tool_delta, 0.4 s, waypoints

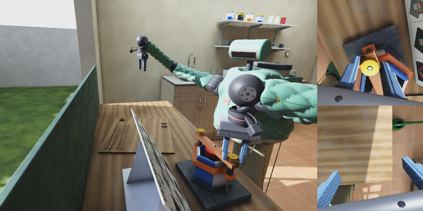R -125 169 1402, 0 100 0, -38 0 92, 110. L 237 312 452, 0 100 0, -96 0 27, 37. Camera 1344, 1 32 95, 100 -3 0

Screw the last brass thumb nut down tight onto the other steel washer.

R500500500 L500500500500500409500
